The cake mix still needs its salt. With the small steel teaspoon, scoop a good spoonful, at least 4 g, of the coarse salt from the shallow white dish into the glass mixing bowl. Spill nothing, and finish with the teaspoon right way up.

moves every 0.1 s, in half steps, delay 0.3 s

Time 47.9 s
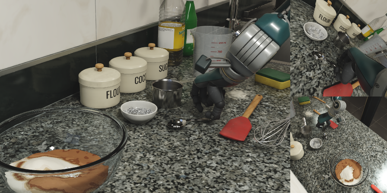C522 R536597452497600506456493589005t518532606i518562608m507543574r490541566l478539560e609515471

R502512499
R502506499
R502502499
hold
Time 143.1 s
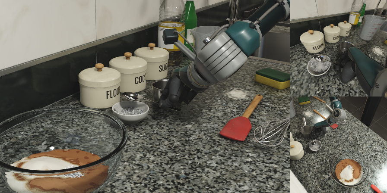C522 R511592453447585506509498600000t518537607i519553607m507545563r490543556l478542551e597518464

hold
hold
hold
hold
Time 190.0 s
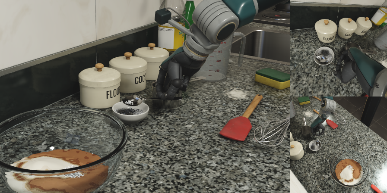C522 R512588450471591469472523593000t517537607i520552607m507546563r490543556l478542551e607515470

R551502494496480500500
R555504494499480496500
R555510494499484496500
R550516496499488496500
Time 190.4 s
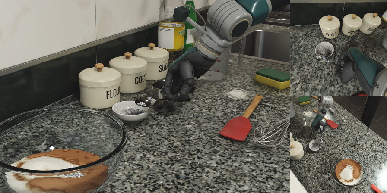C522 R518588449474586457457530585000t517537607i520552607m507546563r490543556l478542551e616515474

R544524498499492498500i499498500
R537528501
R528528500504498499500e511504500
R519524499506500498500i501495498e501506497
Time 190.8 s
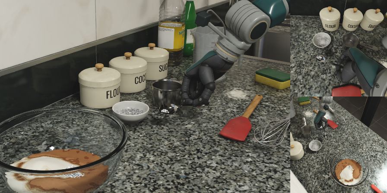C522 R529591448481587454449532580000t517537607i520552607m507546563r490543556l478542551e626514477

R507518497508500499500t501505498i501494497e492504496
R504516499510498498500t499503500i501494496e487502499
R502512499508498499500t499503499
R502506499i501494496
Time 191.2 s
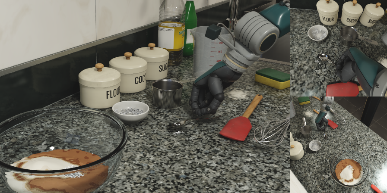C522 R535597449482588456448530580000t519541604i519552609m507546563r490543556l478542551e628515477

hold
hold
Rt500503499i501495497m500500499l500500499
Rt500501500i501497498m500499501r500500501l501500500
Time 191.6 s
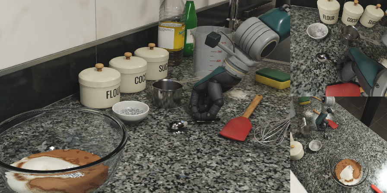C522 R534599449483590460447526581000t518541605i519551608m507545563r490543556l478542551e626515477

Rt499500500i501498498m500499503r500499502l501499502
Rt499500500m500499504r500499503
Rm500499504r500499503l501499503
hold
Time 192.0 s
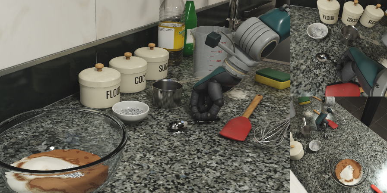C522 R534599449483590460447526581000t518541605i519551608m507545563r490543556l478542551e626515477

hold
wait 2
R502494499504500499500i500498499
R501488497510502498500t500498500i500501499m500500502r500499501l500499501
R502484495516504496500t500494501i499506500m500500504r500500502l500500502
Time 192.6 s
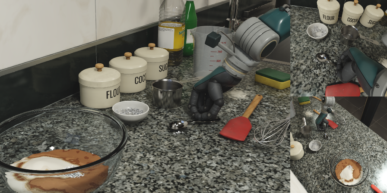C522 R534599449483590460447526581000t517540605i520551608m507544567r490542560l479541554e626515477

R502482495521504494500t500492502i499511500m500500506r500501504l500500502
R504486494528504494500t500493501i498510500r500500504l500500502
R504494494530506493500i499506500r500500502
R505500492530506493500t500499500i499501500r500499501l500500502
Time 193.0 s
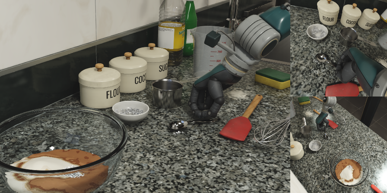C522 R534598449484593466449522583000t517538605i520553607m507543569r490541561l479540555e625515477

R504500492530506493500r500499501
R504500492530506493500l500500501
R504502492530506493500r500499501l500499501
R504504494525506493500
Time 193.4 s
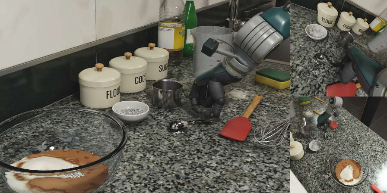C522 R535596449488598487453506588006t517531606i518563608m507544574r490541564l478540558e618516475

R503504497518504496500
R502502499510502498500
hold
hold
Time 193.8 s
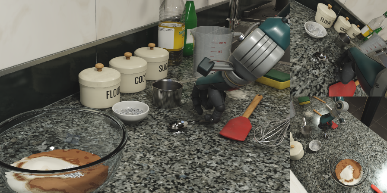C522 R536597448493599508457490590006t517532606i518562608m507543574r490540566l478539559e608518471

hold
R503502497
R503508497498500501500
R504510499
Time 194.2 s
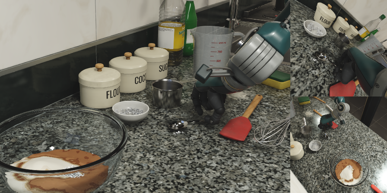C522 R536597449494599512458486590006t517532606i518562608m507543574r490540566l478539559e606518470

R504510499
R501508497
R501504497
hold
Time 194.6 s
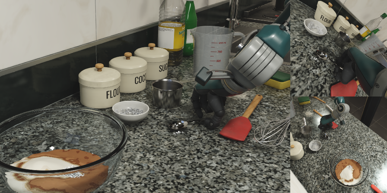C522 R536599449494599511458487590006t517532606i518562608m507543574r490540566l478539559e606518470

hold
R504498500t500503500i500497500
R504498500500498500500t500505500i500495500
Ri501495500
Ri501495500
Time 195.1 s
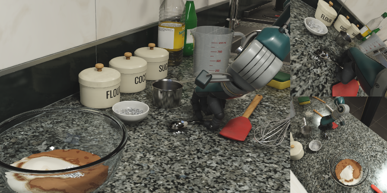C522 R536600448494599511458487590006t517532606i518562608m507543574r490540566l478539559e605519469

Ri501495500
Rt500501500i500495500
Rt500498499i500499499
R502500499t500501498i500498498m500500499r500500499l501500499
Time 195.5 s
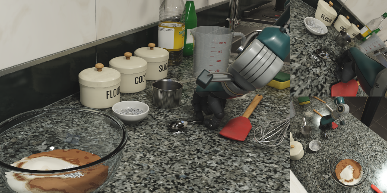C522 R536600449494599511457487590000t517536607i519557608m507543574r490540566l478539559e606519470

Rt501504497i501496497m500500497r500500497l501500497
hold
Rt501505498i501495498m500500497r500500497l501500497
Rt501504499i501496499m500500497r500500497l501500498
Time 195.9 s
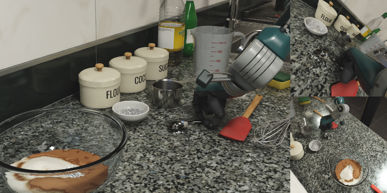C522 R536600449494599511457487590000t517536606i519554607m507544573r490540565l479539559e606519470

Rt500503500i500497499m500500497l500500498
Rm500500497r500501498l500501498
Rm500500497
hold
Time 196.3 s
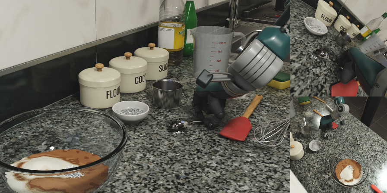C522 R536600449494599511457487590000t518537605i519553607m507544570r491540562l479539555e606519470

Rr499501499
R502500499495500498500
R502500499486500492500
R502500499483500489500
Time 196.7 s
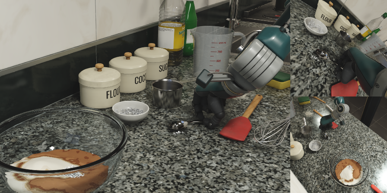C522 R536600449494599511457487590000t517537606i519553608m507544566r491541560l479540554e606519470

R501500502482500492500
R501500502482502492500
R501500502481502490500
R500500500487500494500
